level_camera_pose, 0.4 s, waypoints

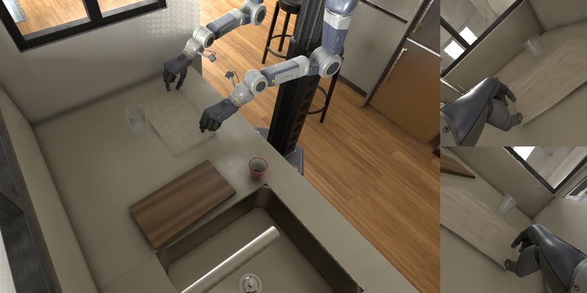R -178 804 920, -26 94 -22, -72 -34 -60, 16, tips 15 25 124, 15 69 125, 6 44 74, -10 40 66, -21 40 60. L -28 804 698, -29 94 -18, 80 34 49, 16, tips 15 -25 124, 16 -69 126, 6 -44 74, -10 -40 66, -22 -39 59. Camera 1795, 1 79 61, 100 -2 0
R455701480474594478428466440016t500500500i500500500m500500500r500500500l500500500 L493701424471594482580534549016t500500500i500500500m500500500r500500500l500500500

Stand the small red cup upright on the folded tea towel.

R448681478484598486428479433047t500480500i500521500 L506683417488599491578515561046t500521500i500480500r500500499
